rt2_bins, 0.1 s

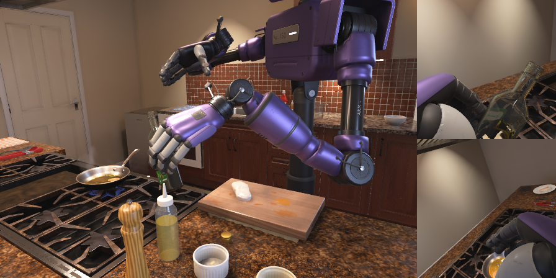R 624 42 468, 27 77 -58, 94 -35 -3, 168, tips 26 -19 216, 37 182 218, 7 183 219, -22 184 213, -49 181 180. L 750 380 191, 40 -32 -85, -81 -57 -17, 55, tips 27 -42 218, 37 -122 220, 7 -123 220, -22 -118 213, -48 -119 191. Camera 794 1336 504, -20 -95 -25, -98 21 -3

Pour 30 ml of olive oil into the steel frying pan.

0 128 128 128 128 128 128 0 128 128 128 128 128 128 128 128 128 128 128 128 128 128 128 145 119 127 134 131 127 194 128 128 128 128 128 128 128 128 128 128 128 128 128 128 128
